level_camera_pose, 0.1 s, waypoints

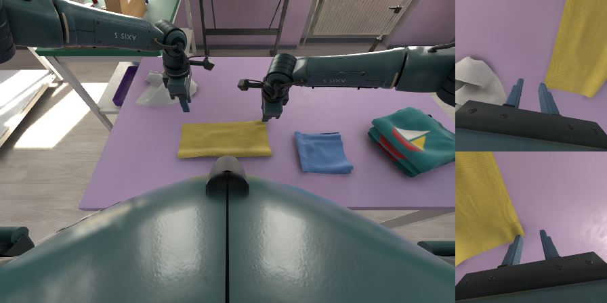R 126 456 449, 1 94 33, 0 -33 94, 36. L -134 429 461, 0 100 5, 0 5 -100, 32. Base. Head 0 57. Camera 1309, 0 84 54, 100 0 0
R531614362501594533500467594036 L467607365500600505500505400032 B500500500 E500500

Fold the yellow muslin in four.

R531607365501596528509472596051 L467601363499600508491508401051 E500497
